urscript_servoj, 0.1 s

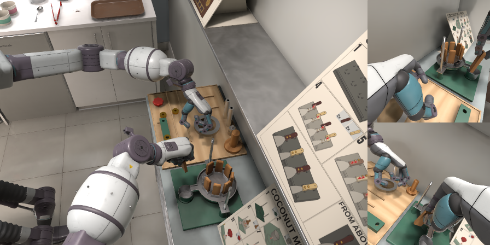R joints 122 57 -95 119 45 -57 71, 766 -165 181, 24 12 -96, 96 12 25, 0, tips 21 44 153, 24 69 155, 9 56 79. L joints 96 31 -62 77 93 -61 6, 853 12 111, -29 -40 -87, -79 61 -2, 20, tips 24 -30 134, 25 -87 135, 9 -54 93. Torso joints 419. Base. Camera 633 -705 1027, 16 63 -76, 98 -22 2
servoj([2.1359, 1.0030, -1.6629, 2.0786, 0.7899, -0.9996, 1.2347]) # right
rq_move(255) # right
set_thumb([0.021, 0.044, 0.153]) # right
set_index([0.024, 0.069, 0.155]) # right
set_middle([0.009, 0.056, 0.079]) # right
servoj([1.6801, 0.5453, -1.0749, 1.3394, 1.6309, -1.0654, 0.1122]) # left
rq_move(212) # left
set_thumb([0.024, -0.030, 0.134]) # left
set_index([0.025, -0.087, 0.135]) # left
set_middle([0.009, -0.054, 0.093]) # left
set_torso([0.419])
set_base([0.000, 0.000, 0.0000])

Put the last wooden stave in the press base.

servoj([2.1480, 0.8996, -1.6520, 2.0105, 0.8041, -1.2780, 1.4242]) # right
set_thumb([0.022, 0.054, 0.150]) # right
set_index([0.026, 0.059, 0.152]) # right
servoj([1.7455, 0.5411, -1.1488, 1.2921, 1.4517, -1.0655, 0.0261]) # left
rq_move(211) # left
set_thumb([0.024, -0.030, 0.133]) # left
set_base([0.000, 0.000, -0.0003])
